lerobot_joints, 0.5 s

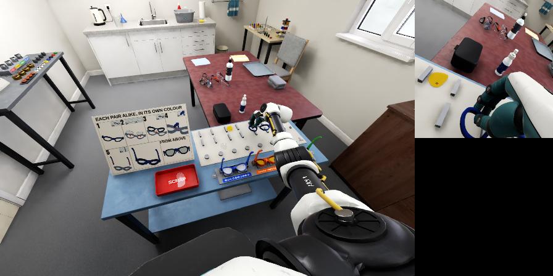R joints 40 35 45 47 -50 -15, 591 -546 82, 14 16 -98, 97 -24 10, 0, tips 16 41 124, 24 56 125, 7 55 125, -10 43 56, -22 42 51. Torso joints 462. Base. Head -23 47. Camera 73 -39 713, 62 -26 -74, -39 -92 0
{"j1.pos": 39.6, "j2.pos": 35.1, "j3.pos": 44.6, "j4.pos": 46.8, "j5.pos": -49.7, "j6.pos": -14.9, "grip.pos": 0, "thumb_x.pos": 15.7, "thumb_y.pos": 40.6, "thumb_z.pos": 124.4, "index_x.pos": 24.5, "index_y.pos": 55.5, "index_z.pos": 124.8, "middle_x.pos": 6.9, "middle_y.pos": 54.7, "middle_z.pos": 125.4, "ring_x.pos": -10.0, "ring_y.pos": 43.2, "ring_z.pos": 55.8, "little_x.pos": -21.8, "little_y.pos": 41.7, "little_z.pos": 51.2, "t1.pos": 462.4, "forward.pos": 0.0, "left.pos": 0.0, "turn_left.pos": 0.0, "pan.pos": -22.9, "tilt.pos": 47.1}

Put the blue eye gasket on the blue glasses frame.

{"j1.pos": 42.2, "j2.pos": 34.1, "j3.pos": 40.5, "j4.pos": 46.1, "j5.pos": -48.9, "j6.pos": -16.6, "grip.pos": 0, "thumb_x.pos": 17.6, "thumb_y.pos": 61.4, "thumb_z.pos": 115.9, "index_x.pos": 21.8, "index_y.pos": 45.5, "index_z.pos": 120.9, "middle_x.pos": 5.5, "middle_y.pos": 43.2, "middle_z.pos": 119.6, "ring_x.pos": -10.2, "ring_y.pos": 43.5, "ring_z.pos": 55.6, "little_x.pos": -21.2, "little_y.pos": 40.8, "little_z.pos": 51.8, "t1.pos": 462.4, "forward.pos": -45.4, "left.pos": 6.3, "turn_left.pos": -8.0, "pan.pos": -22.9, "tilt.pos": 47.1}
